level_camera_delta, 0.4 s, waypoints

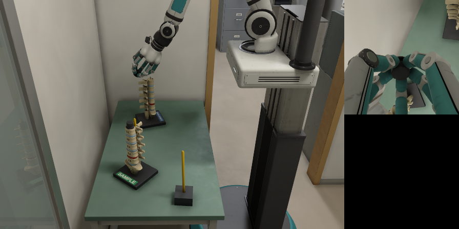R -154 576 1354, -56 82 12, 67 54 -51, 21, tips 0 -20 146, 17 -6 147, 10 14 146, -11 15 147, -19 -7 146. Base. Camera 1679, 0 51 86, 100 0 0

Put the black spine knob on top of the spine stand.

R501462591491519474485t500507496i487505493m493490494r508489493l512504494 B500500500
